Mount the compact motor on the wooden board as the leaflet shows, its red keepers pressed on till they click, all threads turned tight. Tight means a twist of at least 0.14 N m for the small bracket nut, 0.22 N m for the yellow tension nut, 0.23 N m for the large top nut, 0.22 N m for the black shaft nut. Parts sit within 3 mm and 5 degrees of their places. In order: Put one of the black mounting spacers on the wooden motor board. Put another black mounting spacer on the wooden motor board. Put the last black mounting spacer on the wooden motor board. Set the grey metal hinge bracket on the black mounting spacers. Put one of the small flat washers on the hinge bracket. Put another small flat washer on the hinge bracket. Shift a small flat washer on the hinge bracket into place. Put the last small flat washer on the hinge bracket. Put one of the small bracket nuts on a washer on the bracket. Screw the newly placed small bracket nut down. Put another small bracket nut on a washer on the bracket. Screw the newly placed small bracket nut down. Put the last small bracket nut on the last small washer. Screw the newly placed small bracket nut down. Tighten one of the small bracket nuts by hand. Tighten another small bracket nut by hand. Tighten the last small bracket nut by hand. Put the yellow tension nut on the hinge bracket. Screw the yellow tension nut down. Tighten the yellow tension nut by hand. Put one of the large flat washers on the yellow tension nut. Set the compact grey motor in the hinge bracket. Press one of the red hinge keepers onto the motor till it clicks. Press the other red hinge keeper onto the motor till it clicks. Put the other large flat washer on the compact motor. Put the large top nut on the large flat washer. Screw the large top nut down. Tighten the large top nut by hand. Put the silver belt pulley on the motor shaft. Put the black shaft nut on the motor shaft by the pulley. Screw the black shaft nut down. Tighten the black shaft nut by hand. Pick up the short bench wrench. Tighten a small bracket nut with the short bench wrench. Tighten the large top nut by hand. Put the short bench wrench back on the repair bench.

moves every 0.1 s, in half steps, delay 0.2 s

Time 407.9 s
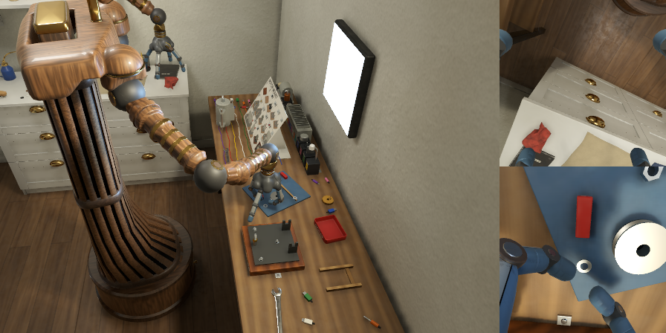C541 R530834576500600500588500452028t500476663i646500657m500524663r354500658e477725495 L390766769500600500485500401196t500610679i610500679m500390679r390500679e306633762

R497498499500500500500
hold
R499506498
R499516498502500499500
R497524499503500498500
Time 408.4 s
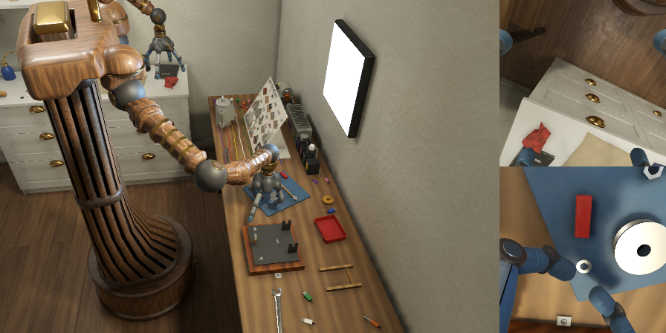C541 R530835576500600500588500452028t500476663i646500657m500524663r354500658e477725495 L390766769500600500485500401196t500610679i610500679m500390679r390500679e306633762

R497524499
R499522498
R498522497
R497520495t500503500m500497500
Rt500505500m500495500e490506492
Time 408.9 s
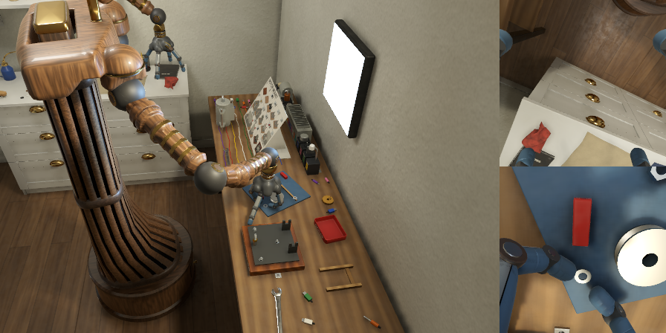C541 R530839577500600500588500452028t500476663i646500657m500524663r352500655e476728496 L389766770500600500485500401196t500610679i610500679m500390679r390500679e306633762

R498510492509500495500t500505500m500495500
Rt500505500m500495500
Rt500505500m500495500
Rt500505500m500494500
Rt500505500m500494500
